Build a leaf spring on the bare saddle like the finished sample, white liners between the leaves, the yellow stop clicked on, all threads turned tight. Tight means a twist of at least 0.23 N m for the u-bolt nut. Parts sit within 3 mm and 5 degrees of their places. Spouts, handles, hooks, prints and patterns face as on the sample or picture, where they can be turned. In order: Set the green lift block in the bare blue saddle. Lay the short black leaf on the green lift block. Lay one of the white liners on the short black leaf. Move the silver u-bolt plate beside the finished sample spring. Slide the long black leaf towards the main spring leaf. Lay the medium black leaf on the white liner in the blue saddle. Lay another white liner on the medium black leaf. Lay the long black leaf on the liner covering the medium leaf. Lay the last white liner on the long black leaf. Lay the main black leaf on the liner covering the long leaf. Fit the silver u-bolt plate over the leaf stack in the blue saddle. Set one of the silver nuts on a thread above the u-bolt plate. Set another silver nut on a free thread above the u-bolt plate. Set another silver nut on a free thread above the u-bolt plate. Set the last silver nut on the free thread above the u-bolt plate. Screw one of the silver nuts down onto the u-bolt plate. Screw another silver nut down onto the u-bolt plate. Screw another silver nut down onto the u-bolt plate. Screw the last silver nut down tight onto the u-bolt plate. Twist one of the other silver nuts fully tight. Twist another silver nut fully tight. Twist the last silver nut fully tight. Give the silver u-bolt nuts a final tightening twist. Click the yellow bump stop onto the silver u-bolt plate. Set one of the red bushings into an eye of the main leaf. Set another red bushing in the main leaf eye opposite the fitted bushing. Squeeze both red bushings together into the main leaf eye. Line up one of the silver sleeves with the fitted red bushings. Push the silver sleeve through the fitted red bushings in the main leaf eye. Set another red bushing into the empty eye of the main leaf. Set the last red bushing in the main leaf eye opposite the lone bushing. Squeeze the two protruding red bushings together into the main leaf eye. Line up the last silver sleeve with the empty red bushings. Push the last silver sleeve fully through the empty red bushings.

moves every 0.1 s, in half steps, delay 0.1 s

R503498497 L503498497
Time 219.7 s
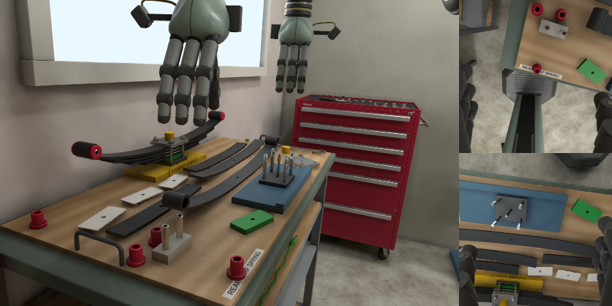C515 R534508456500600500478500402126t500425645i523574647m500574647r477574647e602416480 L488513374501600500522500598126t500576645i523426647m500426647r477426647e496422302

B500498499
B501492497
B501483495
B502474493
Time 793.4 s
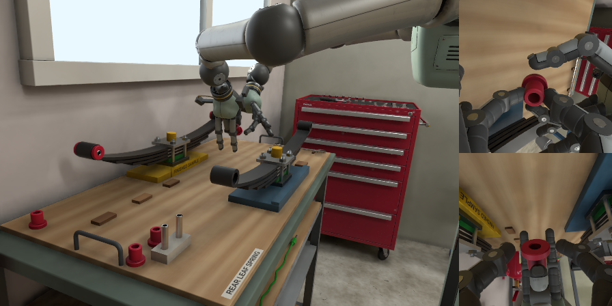C515 R506548518471571436591499458042t500469645i523602629m500529647r477602629e596467585 L505544514529571564529429564015t500516645i523419644m500483646r477420645e516486400

Rt500505500m500495500
R504498498t500505500m500495500
Rt500505500m500495500
Rt500505500m500495500
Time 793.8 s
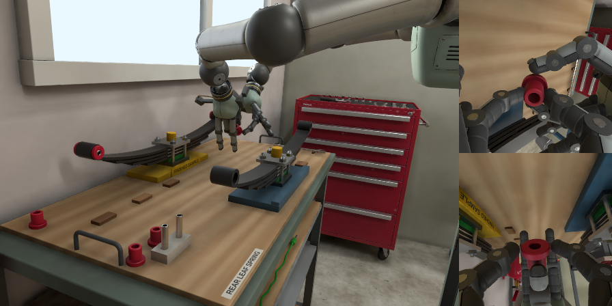C515 R506548518471571436591499458030t500475645i523602629m500523646r477602629e596467585 L505544514529571564529429564015t500516645i523419644m500483646r477420645e516486400

Rt500499500m500499500
Rt500503499i500499501m500494498r500499500
Rt500507498i500496504m500488496r500497503
Rt500511496i500494505m500484494r500494505
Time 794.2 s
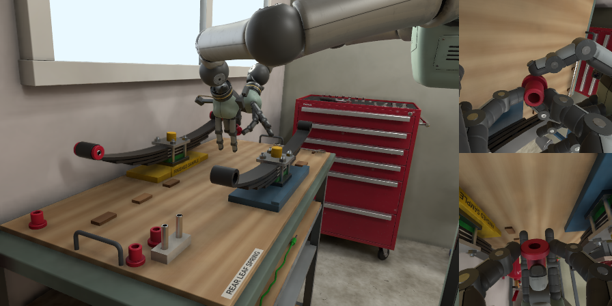C515 R506548518471571436591499458028t500475645i523602629m500522647r477602630e596467585 L505544514529571564529429564015t500516645i523419644m500483646r477420645e516486400

Ri500494505r500494505
Rt500511497i500494505m500485495r500494505
Ri500494505r500494505
Ri500493505r500493505
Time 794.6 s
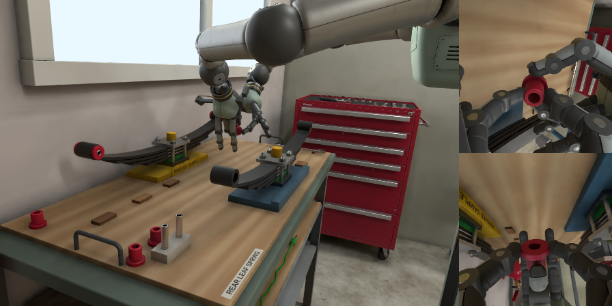C515 R506548518471571436591499458025t500477644i523596635m500520646r477595635e596467585 L505544514529571564529429564015t500516645i523419644m500483646r477420645e516486400

Lt500489496i500501500m500518493
Lt500496499m500506498
Ri500496503m500484495r500497502 Lt500501500i500499500m500499500
R502498499i500495503r500496502 Li500499500
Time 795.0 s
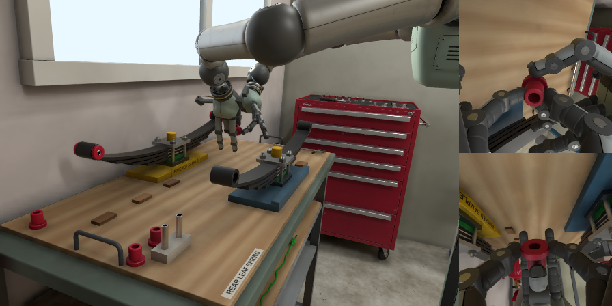C515 R506548518471571436591499458025t500477645i523589640m500520646r477589640e596467585 L505544514529571564529429564016t500516645i523420644m500482646r477420645e516486400

Lt500501500
Ri500499500 Lm500500499
Ri500499500r500496502 Lt500503500m500498500
Ri500498501r500496502 Lt500509499i500493496m500493500r500493496
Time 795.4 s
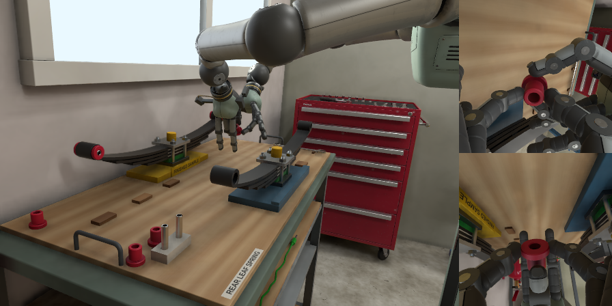C515 R506548518471571436591499458025t500477645i523585642m500520646r477585642e596467585 L505544514529571564529429564020t500518645i523418644m500481646r477420645e516486400

Ri500496502r500496502 Lt500510499i500489493m500493500r500488493
Lt500507500i500488492m500496500r500484489
Ri500497501r500497501 Lt500503500i500489492r500485489
Li500489492m500501500
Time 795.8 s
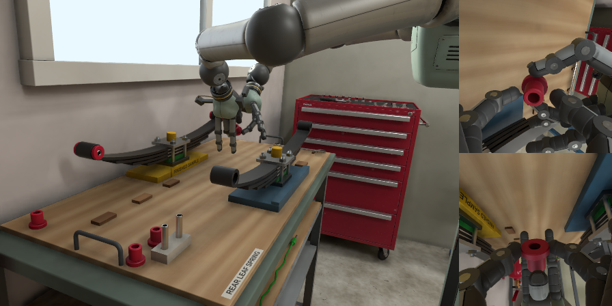C515 R506548518471571436591499458025t500477645i523581644m500520646r477581644e596467585 L505544514529571564529429564034t500526645i523408637m500475646r477407637e516486400

Ri500498501r500497501 Li500492493r500493495
Ri500498501 L499492494i500495495
L496484486r500498498
L493476479
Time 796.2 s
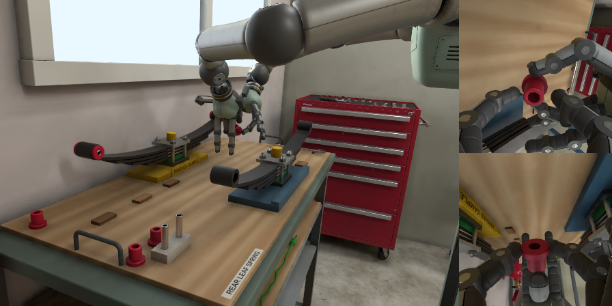C515 R506548518471571436591499458025t500477645i523579645m500520646r477578645e596467585 L504543513529571564529429564033t500526645i523399630m500475646r477399630e516485399

L493472475i500499500r500498498
L491474476i500500501r500496497
R504496500 L494478478500498500500i500499500
R513482509505490502500 L496486471495490498500r500498498
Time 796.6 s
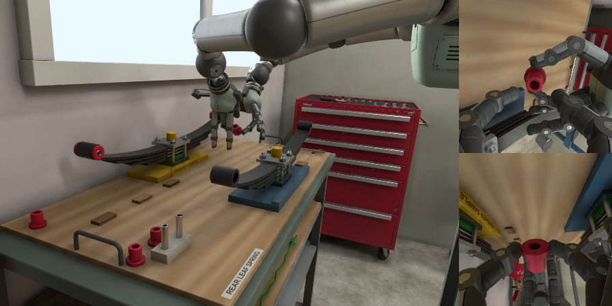C515 R506548518471571436591499458025t500477645i523578645m500520646r477578645e596467585 L502538508529571565529429564033t500526645i523397629m500476646r477398630e516482395

R523468522512478503500 L496492458487478495500
R539472537521462503500 L496494438481464491500
R552486546528448504500 L494494421473452490500
R558494550533442505500 L492496407469444490500
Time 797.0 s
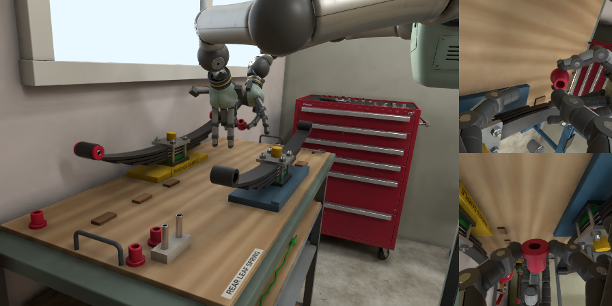C515 R512543525483578440598505479025t500477645i523578645m500520646r477578645e595456585 L500537497519577561511436576033t500526645i523398630m500476646r477397629e518481384

R559498552534442506500 L490494401468440488500
R559498552534442506500 L490494401467438486500
R559496552533442505500 L489494404466438487500e500452476
R559496552533442505500e491454480 L489494404466438487500e496434482
